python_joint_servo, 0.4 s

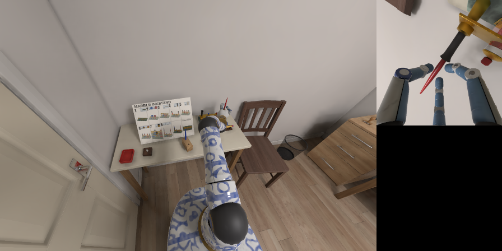R joints 6 75 -32 74 17 -49 -69, 778 -355 973, 87 -50 -1, 50 87 -1, 27, tips 0 -22 146, 18 11 147, -19 11 147. Torso joints 571. Base. Camera 20 132 1598, 69 -16 -70, -23 -97 0
arm.servo_j([0.097, 1.310, -0.565, 1.287, 0.294, -0.854, -1.211])
arm.gripper.move(0.027)
arm.move_thumb(0.000, -0.022, 0.146)
arm.move_index(0.018, 0.011, 0.147)
arm.move_middle(-0.019, 0.011, 0.147)
torso.move(0.571)
base.move(0.000, 0.000, 0.000)

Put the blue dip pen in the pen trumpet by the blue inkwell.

arm.servo_j([0.093, 1.302, -0.565, 1.305, 0.291, -0.863, -1.208])
arm.gripper.move(0.029)
arm.move_thumb(0.000, -0.023, 0.146)
arm.move_index(0.019, 0.011, 0.147)
